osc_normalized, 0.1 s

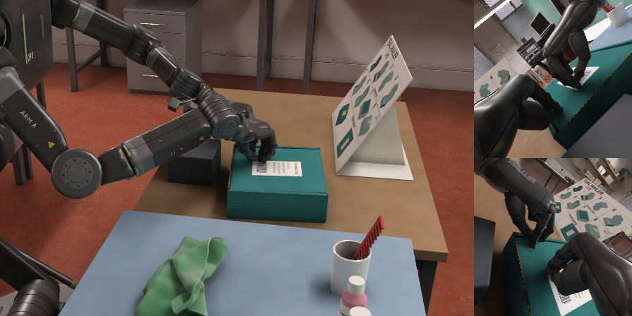R 581 -38 852, 15 27 -95, 58 76 30, 0, tips 8 47 118, 20 43 122, 3 54 126, -12 51 122, -28 53 109. L 568 33 848, 45 -24 -86, -76 40 -51, 0, tips 15 -49 122, 23 -48 125, 6 -51 125, -10 -42 58, -22 -41 52. Base. Camera 554 -1350 1468, -1 90 -43, 100 2 3

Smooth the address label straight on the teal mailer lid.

[-0.012, -0.002, -0.001, 0.000, 0.000, 0.000, 1.00, 0.000, 0.000, 0.000, 0.000, 0.000, 0.000, 0.000, 0.000, 0.000, 0.000, 0.000, 0.000, 0.000, 0.000, 0.000, 0.000, 0.000, 0.000, 0.000, 0.000, 0.000, 1.00, 0.000, 0.000, 0.000, 0.000, 0.000, 0.000, 0.000, 0.000, 0.000, 0.000, 0.000, 0.000, 0.000, 0.000, 0.000, 0.000, 0.000, 0.000]
